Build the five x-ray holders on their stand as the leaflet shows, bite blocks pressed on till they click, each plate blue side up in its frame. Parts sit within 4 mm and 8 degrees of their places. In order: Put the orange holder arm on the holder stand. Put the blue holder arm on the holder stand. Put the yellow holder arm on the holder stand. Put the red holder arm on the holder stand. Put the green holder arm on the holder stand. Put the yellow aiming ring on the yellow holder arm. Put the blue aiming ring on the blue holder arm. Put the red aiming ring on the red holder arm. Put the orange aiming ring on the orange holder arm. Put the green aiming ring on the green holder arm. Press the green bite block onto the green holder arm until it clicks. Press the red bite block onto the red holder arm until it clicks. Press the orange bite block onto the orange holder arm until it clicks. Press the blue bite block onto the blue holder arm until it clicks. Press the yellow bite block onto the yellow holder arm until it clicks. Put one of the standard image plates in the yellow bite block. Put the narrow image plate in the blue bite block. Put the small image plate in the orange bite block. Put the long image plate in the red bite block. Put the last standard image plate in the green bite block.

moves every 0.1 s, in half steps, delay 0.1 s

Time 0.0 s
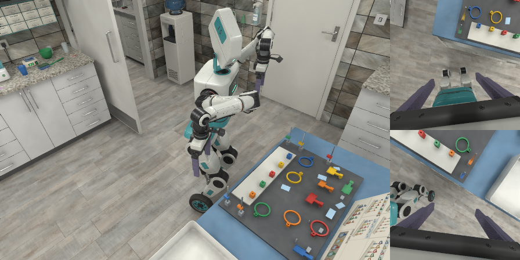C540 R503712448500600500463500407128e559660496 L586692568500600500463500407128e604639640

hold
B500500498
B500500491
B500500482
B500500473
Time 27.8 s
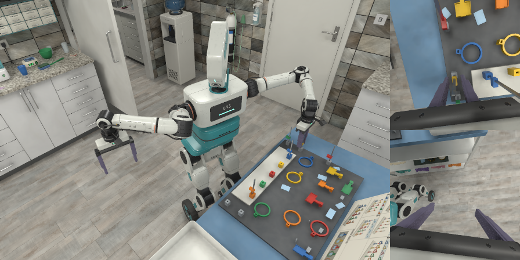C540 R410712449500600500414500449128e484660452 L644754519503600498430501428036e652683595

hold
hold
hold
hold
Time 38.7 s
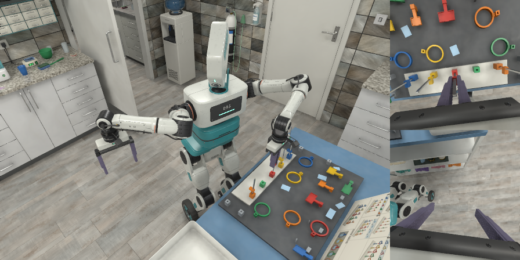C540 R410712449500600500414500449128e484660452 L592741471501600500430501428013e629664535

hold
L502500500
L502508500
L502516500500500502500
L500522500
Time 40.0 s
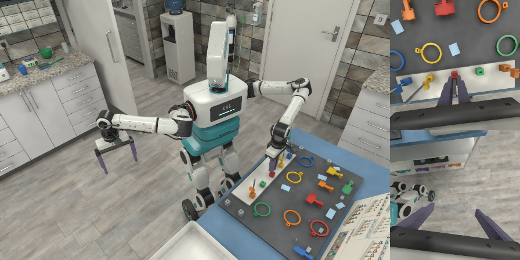C540 R410712449500600500414500449128e484660452 L592751471500600500430500428013e631669534

hold
L500502500500500500523
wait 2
L500500500
hold
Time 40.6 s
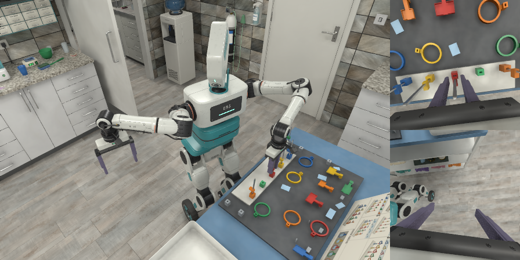C540 R410712449500600500414500449128e484660452 L592751471500600500430500428036e631669534

hold
L497492503
L491478510
L488458526
L489438545e508460535
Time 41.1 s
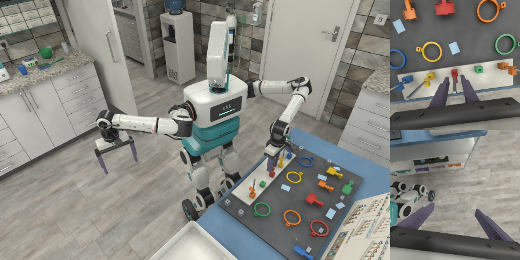C540 R410712449500600500414500449128e484660452 L590746474500600500430500428036e631666536

L507436565e519458556
L532448582
L556464592500500500500
L571476599
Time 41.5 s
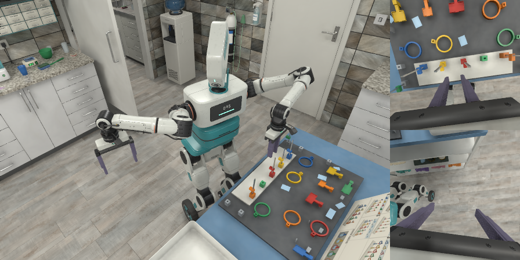C540 R410712449500600500414500449128e483660452 L596735490500600498430499428036e639660553

L576480601500500498500e546514616
L577482599e537520620
L577482599e530534623
L578482601502500499500e520546620
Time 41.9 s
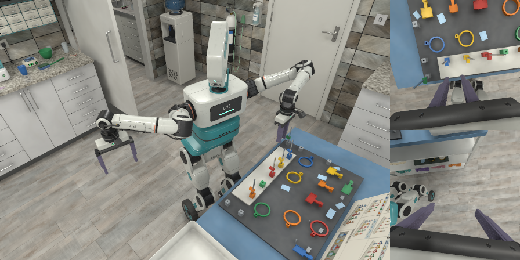C540 R410712449500600500414500449128e483660452 L613730512501600497430499428036e648666580

L575484596e512552612
L568486586e504554596
L554488567502500499500e498544569
L535492543
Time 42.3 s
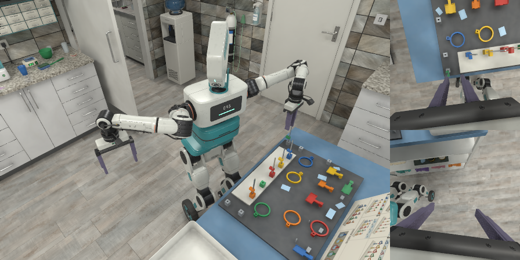C540 R410712449500600500414500449128e483660452 L627727530501600497430499428036e649677602

L519496523
L508498510
L503500503
hold
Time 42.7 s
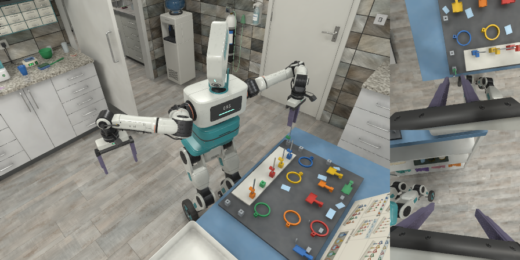C540 R410712449500600500414500449128e484660452 L629726534502600498430500428036e649679605

hold
hold
L500518500
L502538500
L502556500
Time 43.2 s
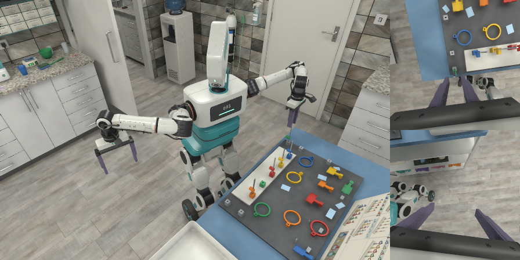C540 R410712449500600500414500449128e484660452 L630730534502600498430500428036e649681605

L500568500
L502572500
L502568500
L500556502
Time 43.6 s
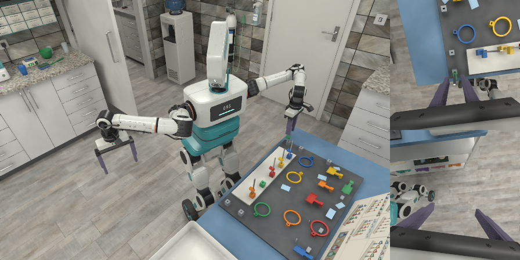C540 R410712449500600500414500449128e484660452 L630746534502600498430500428036e650686606

L500542500
L500532500
L500524500
L500514500
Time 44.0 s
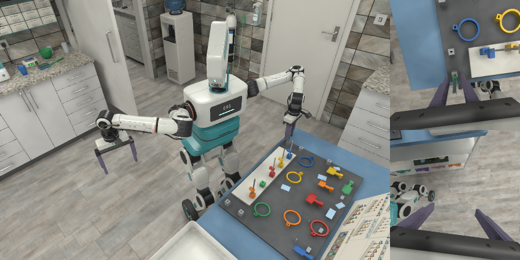C540 R410712449500600500414500449128e484660452 L630753534502600498430500428036e650688607

hold
hold
hold
L500498500500500500464
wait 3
